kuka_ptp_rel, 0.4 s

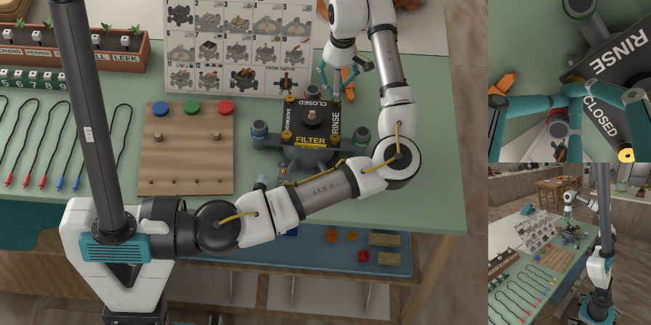R joints 126 73 -92 82 -86 107 80, 567 -467 141, 3 1 -100, -35 94 0, 3, tips 0 -2 196, 7 -10 195, 10 2 191. Torso joints 177. Base. Camera -538 -305 1411, 57 4 -82, 4 -100 -2

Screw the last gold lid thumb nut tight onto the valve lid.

PTP_REL {A1 -0.36, A2 -0.04, A3 0.57, A4 0.11, A5 -0.17, A6 0.38, A7 10.98}
GRIP(34.9)
